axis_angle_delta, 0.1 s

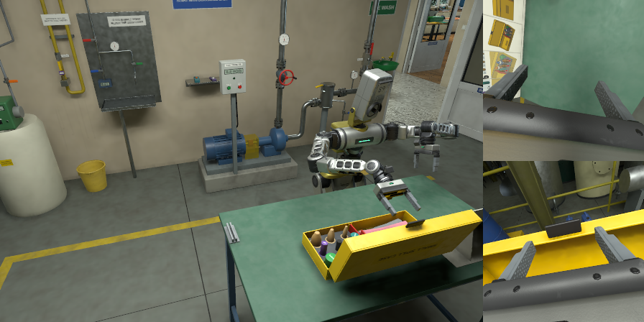R 740 -266 313, 95 1 -31, 1 -100 0, 95. L 380 185 212, 35 -11 -93, -94 -1 -35, 107. Base. Camera 1458 -1076 1037, -84 22 -49, 26 96 -2

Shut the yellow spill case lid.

right position: 2.2 -0.1 -0.6; rotation: -0.21 -0.90 -0.38 0.1
left position: 0.0 0.0 0.0
base: 0.0 0.0 0.0
